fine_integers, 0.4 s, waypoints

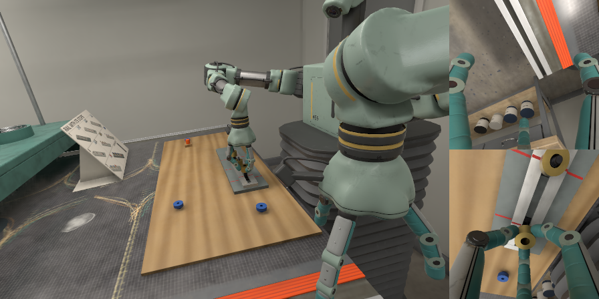R 360 -68 70, 0 0 -100, -98 20 0, 22, tips 0 -17 146, 17 10 146, -18 10 146. L 345 463 175, 0 0 -100, 0 -100 0, 142, tips 0 82 147, 71 -41 147, -71 -41 147. Base. Camera 530 668 436, -14 -92 -36, -98 19 -12
35981,-6758,7048,19840,-24339,13,2213,0,-1714,14622,1675,979,14625,-1780,1048,14638,34479,46308,17504,-31394,-2,-4,14210,0,8201,14657,7108,-4105,14653,-7106,-4109,14653,0,0,0

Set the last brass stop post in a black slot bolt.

35985,-6858,4940,19847,-24350,10,759,0,-330,13982,-159,23,13634,-30,-54,13639,34472,46325,17512,-31397,-6,-10,14210,0,8201,14657,7108,-4106,14653,-7106,-4109,14653,8,5,1
